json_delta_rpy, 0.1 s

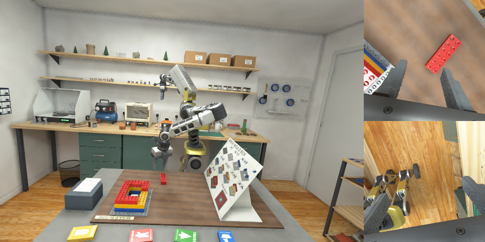R 297 -358 1283, 0 0 -100, 0 -100 0, 110. L 209 439 943, 14 -19 -97, -81 -58 0, 52. Base. Camera 118 1319 1379, -2 -98 -18, -100 1 7

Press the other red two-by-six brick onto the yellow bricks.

{"left": {"position": {"x": -6.0, "y": -11.6, "z": -12.1}, "rotation": {"roll": -1.3, "pitch": -0.7, "yaw": -5.9}}}
